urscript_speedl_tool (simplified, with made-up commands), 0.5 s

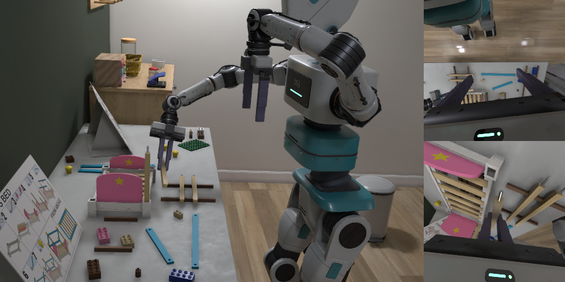R -144 669 1590, -5 78 -63, 96 21 19, 15. L 141 354 1304, 0 100 0, 20 0 -98, 128. Base. Camera 772, 2 33 94, 100 -6 0

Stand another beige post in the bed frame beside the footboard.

right: speedl(in_tool([-0.067, -0.094, -0.056, 0.21, 0.28, -0.63]), a=5)
right: rq_move(255)
left: speedl(in_tool([0.000, 0.000, 0.000, 0.00, 0.00, 0.00]), a=5)
left: rq_move(0)
set_base([0.000, 0.000, 0.000])
